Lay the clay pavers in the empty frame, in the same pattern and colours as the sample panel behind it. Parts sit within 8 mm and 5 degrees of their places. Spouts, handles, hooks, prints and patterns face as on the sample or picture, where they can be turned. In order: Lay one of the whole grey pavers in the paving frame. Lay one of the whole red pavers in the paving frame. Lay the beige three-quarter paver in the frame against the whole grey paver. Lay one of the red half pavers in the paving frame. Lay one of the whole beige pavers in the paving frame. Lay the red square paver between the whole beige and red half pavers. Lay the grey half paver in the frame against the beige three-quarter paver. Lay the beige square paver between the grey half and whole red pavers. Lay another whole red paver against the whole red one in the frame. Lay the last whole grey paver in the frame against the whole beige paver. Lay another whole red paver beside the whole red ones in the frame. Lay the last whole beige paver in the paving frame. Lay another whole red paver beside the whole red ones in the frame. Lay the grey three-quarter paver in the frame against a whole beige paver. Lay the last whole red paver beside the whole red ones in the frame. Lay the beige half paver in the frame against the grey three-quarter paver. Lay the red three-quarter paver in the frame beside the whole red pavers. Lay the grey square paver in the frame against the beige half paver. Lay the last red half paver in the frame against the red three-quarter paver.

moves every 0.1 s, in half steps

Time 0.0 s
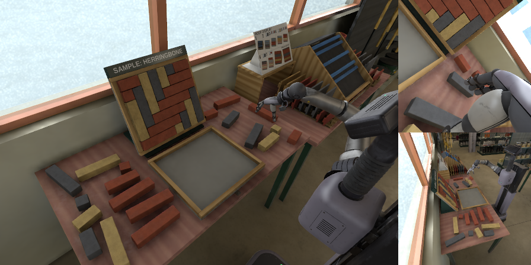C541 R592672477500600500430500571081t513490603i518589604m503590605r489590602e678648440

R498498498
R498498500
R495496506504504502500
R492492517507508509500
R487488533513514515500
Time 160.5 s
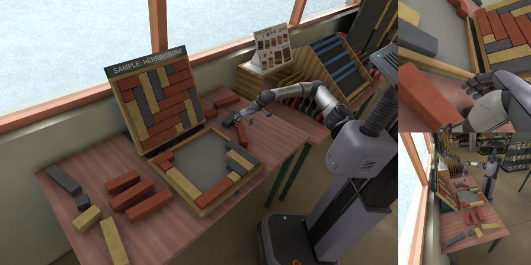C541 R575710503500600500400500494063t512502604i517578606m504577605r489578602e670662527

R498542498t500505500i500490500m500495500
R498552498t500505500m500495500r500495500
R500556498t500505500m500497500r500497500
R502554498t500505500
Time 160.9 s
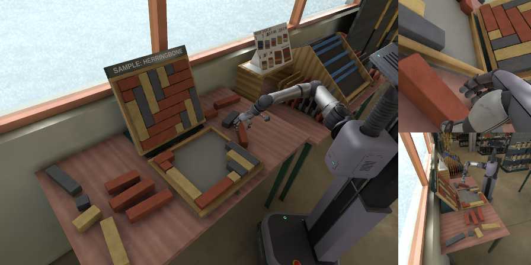C541 R575718503500600500400500494049t513508604i517568606m504570605r489569602e669662527

R500544498i500497500m500499500
R500532498t501515499i500490499m500495499
Rt500505500i500497500m500498500
Rt500499500i500503500m499500500
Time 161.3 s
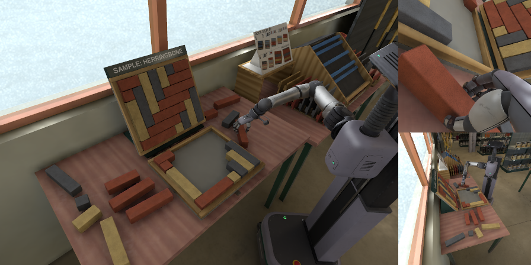C541 R575722503500600500400500494038t513515604i517564605m504566605r489568602e668662527

Rt500495500i500505500
Rm500501500
Rt500498500i500501500
hold
Rt500505500i500496500m500496500r500496500
Ri500495500m500495500r500495500
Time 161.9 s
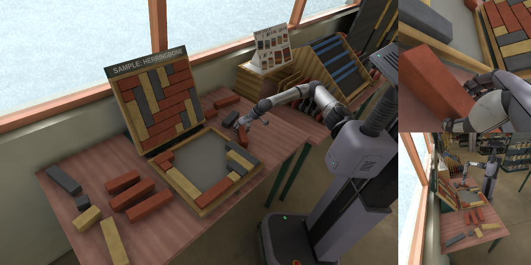C541 R575723503500600500400500494043t513511604i517567606m504567605r489568602e667662527

Rt500505500i500495500m500495500r500495500
Rt500504500i500495500m500495500r500495500
Rt500501500i500499500m500499500r500494500
Rt500508499i500496499m500498499r500499500
Rt501516497i500492498m500496499r500497499
Rt502521495i500489498m500495498r500496499
hold
Rt501520495i500488498m500493498r501496499
hold
R500496498
R500492498r500497499
R500490498
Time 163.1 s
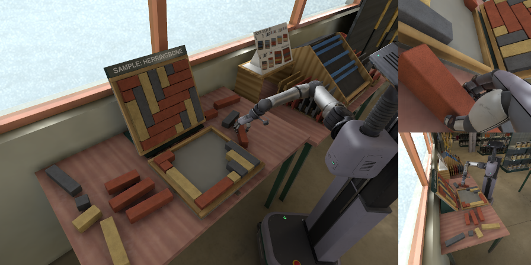C541 R575723503500600500400500494034t513516604i518562605m503563605r490563602e667662527

R500486498
hold
hold
hold
R502480496t502524493i499487496m500493498
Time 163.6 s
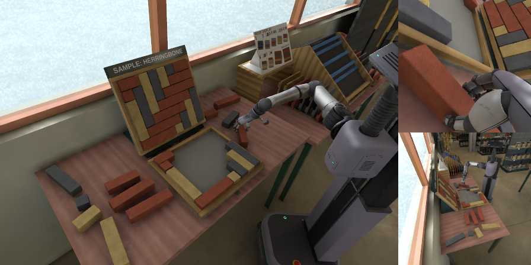C541 R575722503500600500400500494034t513516604i518562606m503563605r489563602e668662527

R505474494502496500500t502529491i499484496m500491498r500496499
R509470493500488500500i499483496
R513470489500478500500t502531490i500482495m501490497
R516468485500468500500
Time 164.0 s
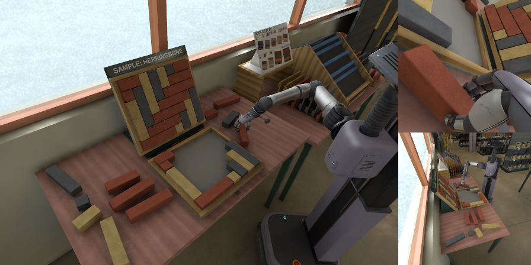C541 R575720502500600500401500489033t513516605i517562606m503562605r489562602e669662527

R520472484500462502500
R522476482500460504500
R526482483499458506500
R528486485497458510500
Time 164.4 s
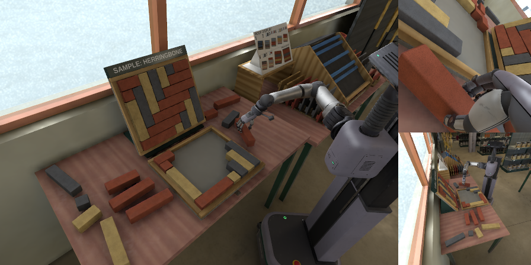C541 R578717500499600500405499469033t513516605i518562605m504562605r489562602e672663527

R527488487495458514500
R529490491490462519500
R529490493485464525500
R530490499481468530500
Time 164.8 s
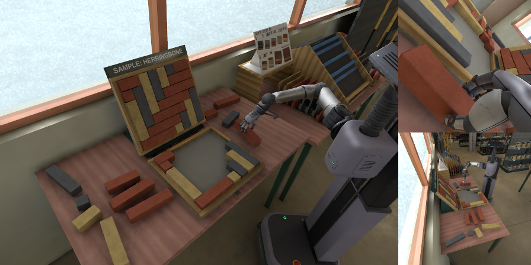C541 R582717498491599494414489449033t513516605i518562605m504562605r489562602e678665526

R528490503478472534500
R525494507474478536500
R521498508472484539500
R521504510470488539500
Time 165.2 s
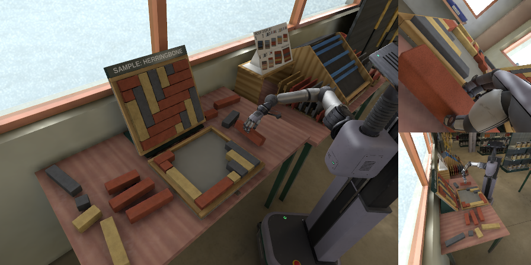C541 R586717499475595479426468441033t513516605i518562605m504562605r489562602e685670524

R519510512468492541500
R519516512468496539500e531568473
R517520510470498537500
R513520507475500532500
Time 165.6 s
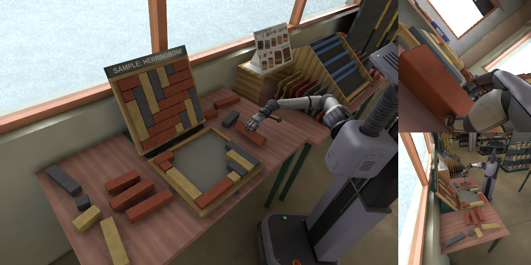C541 R588719500459584465436446446033t513515605i518561605m504561605r489562602e691680520

R512516505479500526500
R508510501486500517500
hold
hold
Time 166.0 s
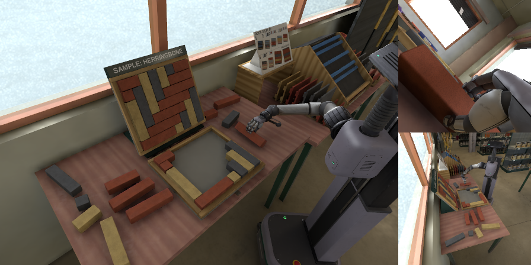C541 R589722501448574456444432452033t513515605i518561605m504561605r489561602e692687517

R502496498
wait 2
R500500498t500517496i499492498m500496499r500499500
Rt499500500i500499500m500499500r500499500
Rt500499500i500502500m500502500r500502500
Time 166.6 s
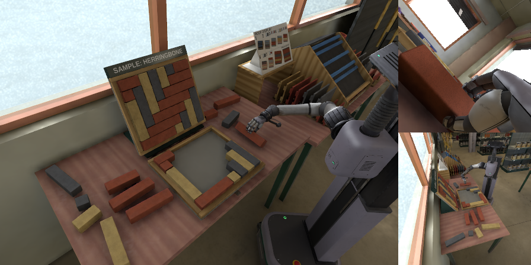C541 R589722501448573456444432453036t513513605i518561605m504561605r489561602e692687517

Rt500498500i500503500m500503500r500503500
Rt500498500i500504500m500505500r500505500
Rt500493499i500508500m500508500r500508500
Rt500490499i500510500m500510500r500510500
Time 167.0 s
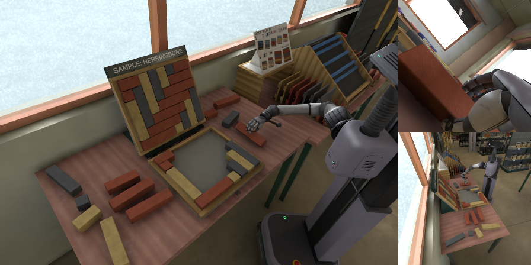C541 R589722501448573456444432453048t513507605i518568605m504568605r489568602e692688517

Rt500491499m500507500
hold
Rt499500500
Rt499502500
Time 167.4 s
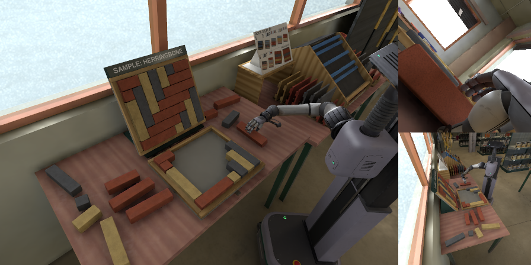C541 R589722501448573456444432453061t513500604i518574605m504573605r489574602e692688517

Rt499504500
Rt499505500
Rt499505500
Rt499505500
